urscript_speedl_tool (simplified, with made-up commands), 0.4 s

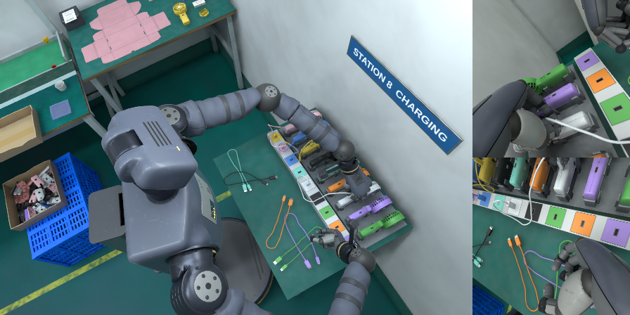R 122 1114 244, -86 44 26, 51 71 48, 11, tips 17 28 107, 17 66 108, 6 43 74, -10 40 66, -22 39 60. L 281 1126 386, 1 100 1, -56 -1 83, 0, tips 16 -38 123, 16 -55 125, 6 -45 63, -10 -43 56, -22 -42 51. Base. Camera 1224, -12 88 45, 99 14 0

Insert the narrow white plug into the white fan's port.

right: speedl(in_tool([0.000, 0.000, 0.000, 0.00, 0.00, 0.00]), a=5)
right: rq_move(224)
right: set_thumb([0.000, 0.000, 0.000])
right: set_index([0.000, 0.000, 0.000])
right: set_middle([0.000, 0.000, 0.000])
right: set_ring([0.000, 0.000, 0.000])
right: set_little([0.000, 0.000, 0.000])
left: speedl(in_tool([0.000, 0.003, 0.011, -0.01, -0.01, -0.05]), a=5)
left: rq_move(255)
left: set_thumb([0.000, 0.000, 0.000])
left: set_index([0.000, 0.000, 0.000])
left: set_middle([0.000, 0.000, -0.003])
left: set_ring([0.000, 0.000, -0.003])
left: set_little([0.000, 0.000, 0.000])
set_base([0.000, 0.000, 0.000])
